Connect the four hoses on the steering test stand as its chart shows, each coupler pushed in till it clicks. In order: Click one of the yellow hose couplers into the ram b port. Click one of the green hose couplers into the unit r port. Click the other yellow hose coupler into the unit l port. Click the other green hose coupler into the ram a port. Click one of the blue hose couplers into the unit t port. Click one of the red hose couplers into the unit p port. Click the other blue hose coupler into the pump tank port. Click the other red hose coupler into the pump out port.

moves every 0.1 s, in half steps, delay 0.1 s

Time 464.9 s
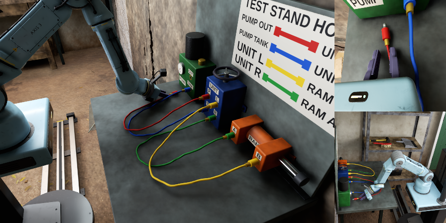C537 R497635457572557539548499412022e430531442

hold
R510496504
R520494508500500503500
R522500506
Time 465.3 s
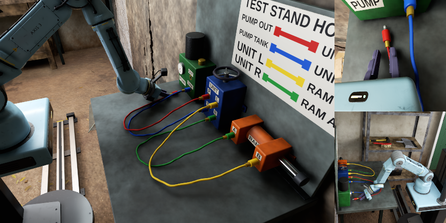C537 R498634458572558539548499413022e430531442

R519508506
R512510505
R504506501
R500504500
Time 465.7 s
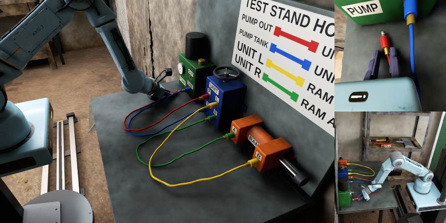C537 R502636459571558539548500412022e431532442

R500502500
hold
R500502500500500500478
hold
hold
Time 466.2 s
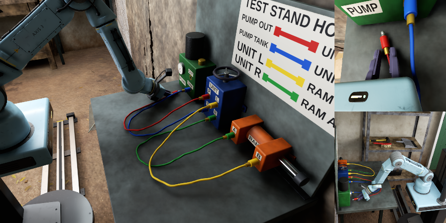C537 R502636459571558539548500412015e431533442

hold
hold
hold
hold
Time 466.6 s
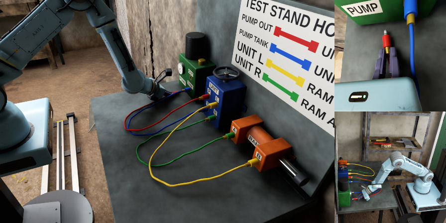C537 R502636459571558539548500412009e431533442

hold
R500480500e492482488
R500456497
R499432489500502500500
R501420482500506500500
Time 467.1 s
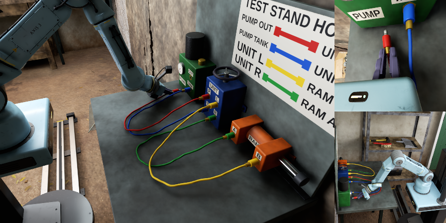C537 R502631459571558539548500412009e429529440

R508424467500516500500
R517442458500522500500
R521466468500516500500
R522480485500508500500
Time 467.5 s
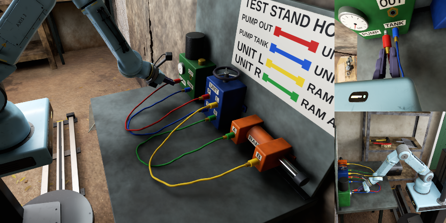C537 R503616452575558532539500408009e422518435

R514492494
R504498498499502499500
hold
hold
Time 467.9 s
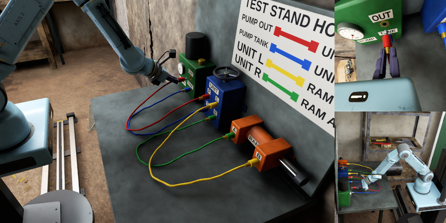C537 R506613450576558529535500406009e421517435

R512500505
R523498507
R523500507
R520500508
